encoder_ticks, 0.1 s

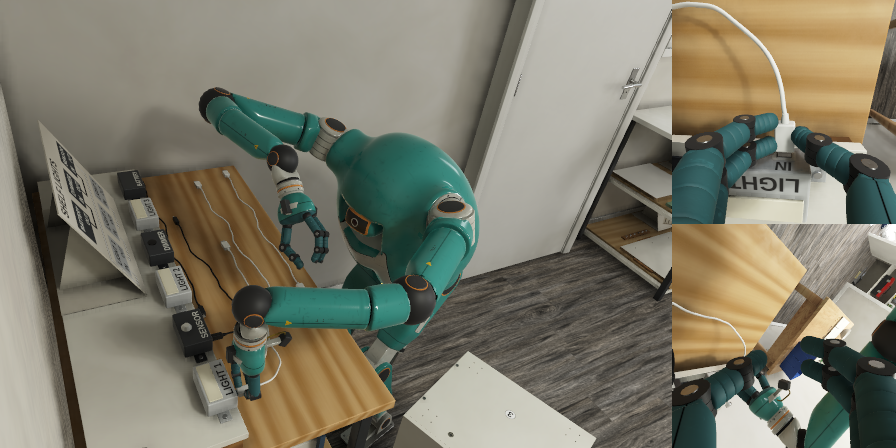R joints 129 58 -76 125 84 -39 -8, 420 113 211, 19 77 -61, -50 61 61, 29, tips 0 -24 145, 12 22 147, -12 22 147. L joints 112 56 -71 61 96 -93 -74, 650 238 70, -2 -6 -100, 24 97 -7, 11, tips 0 15 144, 12 -13 146, -12 -13 146. Torso joints 360. Base. Camera 1056 827 985, -58 -58 -57, -77 63 13
3513,2713,1182,3469,3002,1605,1957,29,0,-24,145,12,22,147,-12,22,147,3326,2687,1239,2739,3138,985,1206,11,0,15,144,12,-13,146,-12,-13,146,360,0,0,2048

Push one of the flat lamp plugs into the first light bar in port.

3512,2713,1182,3467,3004,1606,1954,29,0,-24,145,12,23,147,-12,23,147,3327,2678,1239,2723,3134,992,1198,0,0,-25,116,12,23,123,-12,22,124,360,0,0,2048
